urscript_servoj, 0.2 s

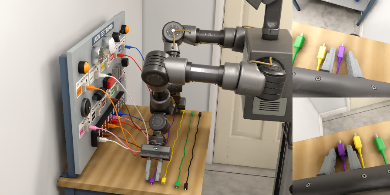R joints 98 -1 -146 107 -75 3 104, 430 -296 16, -2 -67 -74, -100 3 0, 27. L joints 97 2 -147 106 -75 -1 97, 451 317 16, 2 67 -74, 100 -4 0, 27. Torso joints 735. Base. Camera 255 1610 890, 16 -91 -39, -99 -17 0
servoj([1.7021, -0.0253, -2.5492, 1.8700, -1.3016, 0.0588, 1.8138]) # right
rq_move(193) # right
servoj([1.7013, 0.0303, -2.5579, 1.8413, -1.3145, -0.0151, 1.6954]) # left
rq_move(193) # left
set_torso([0.735])
set_base([0.000, 0.000, 0.0000])

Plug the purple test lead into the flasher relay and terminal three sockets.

servoj([1.7003, -0.0235, -2.5515, 1.8674, -1.3001, 0.0567, 1.8108]) # right
rq_move(255) # right
servoj([1.6995, 0.0302, -2.5587, 1.8390, -1.3132, -0.0159, 1.6940]) # left
rq_move(251) # left
